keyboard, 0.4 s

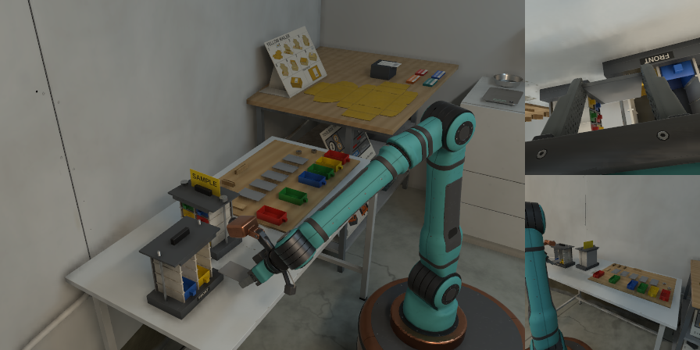R -56 952 1118, -54 74 40, -59 0 -81, 58. Base. Camera 1045, -1 48 88, 100 2 0

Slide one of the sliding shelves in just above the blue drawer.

> a53 f5 s54 x9
